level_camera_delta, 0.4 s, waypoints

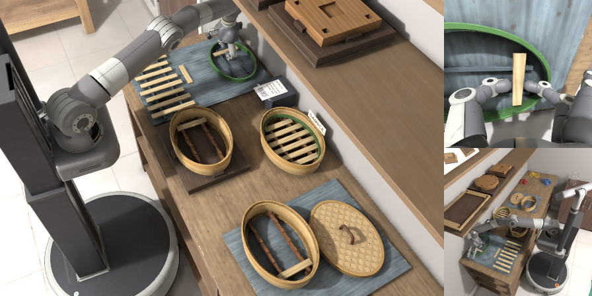R 10 1292 1537, -7 99 16, -43 -17 89, 23, tips 0 -25 158, 30 125 157, 0 22 160, -30 124 157. Base. Camera 2134, 0 79 61, 100 0 0

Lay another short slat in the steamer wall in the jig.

R500500500500500500490t500505500i500500500m500495500r500499501 B500500500
